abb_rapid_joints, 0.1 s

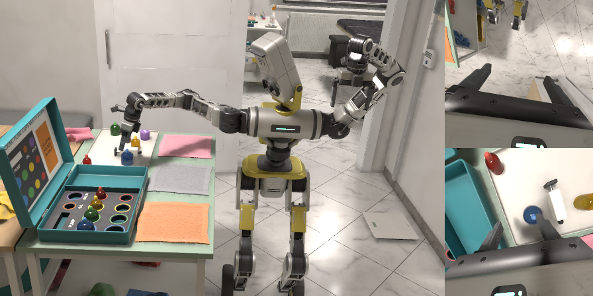R joints 92 144 -80 103 -101 91 52, 17 -673 116, 0 -28 -96, -100 9 -2, 70. L joints -13 147 61 86 -30 115 -130, 287 184 441, 0 0 -100, 0 100 0, 110. Torso joints 328. Base. Camera 1758 -276 955, -90 1 -43, -1 100 5
T_ROB_R: MoveAbsJ [91.8,144.1,-79.6,102.5,-101.1,90.6,52.1], vmax, fine, tool0;
T_ROB_R: g_MoveTo 70.2;
T_ROB_L: MoveAbsJ [-12.6,146.6,61.3,85.8,-29.8,115.0,-130.3], vmax, fine, tool0;
T_ROB_L: g_MoveTo 110.0;
Set_torso [328.3];
Set_base [0.0,0.0,0.0];

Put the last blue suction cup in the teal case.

T_ROB_R: MoveAbsJ [91.8,145.9,-80.0,101.7,-101.7,92.6,56.2], vmax, fine, tool0;
T_ROB_L: MoveAbsJ [-12.6,146.7,61.4,85.6,-29.7,115.1,-130.4], vmax, fine, tool0;
